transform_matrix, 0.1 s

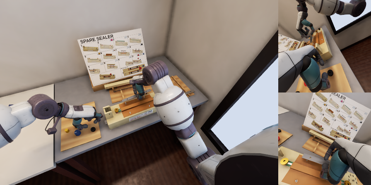R 602 -218 924, -10 15 -98, 99 -10 -11, 5, tips 24 39 133, 27 74 136, 9 55 79. L 553 69 876, -1 0 -100, -13 99 0, 16, tips 24 -33 133, 26 -84 135, 9 -54 93. Base. Head -24 48. Camera 154 -32 1496, 61 -27 -75, -41 -91 0
right matrix: 0.115 0.989 -0.097 0.602 0.983 -0.100 0.153 -0.218 0.142 -0.113 -0.983 0.924; gripper: 0.005; thumb: 0.024 0.039 0.133; index: 0.027 0.074 0.136; middle: 0.009 0.055 0.079
left matrix: -0.991 -0.134 -0.015 0.553 -0.135 0.991 0.000 0.069 0.014 0.002 -1.000 0.876; gripper: 0.016; thumb: 0.024 -0.033 0.133; index: 0.026 -0.084 0.135; middle: 0.009 -0.054 0.093
base: 0.000 0.000 0.000
head: -0.419 0.845

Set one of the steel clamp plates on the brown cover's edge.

right matrix: 0.114 0.989 -0.096 0.602 0.983 -0.099 0.155 -0.207 0.144 -0.112 -0.983 0.919; gripper: 0.000; thumb: 0.025 0.045 0.131; index: 0.028 0.069 0.133
left matrix: -0.991 -0.134 -0.014 0.553 -0.135 0.991 0.000 0.068 0.014 0.002 -1.000 0.876; thumb: 0.024 -0.032 0.133
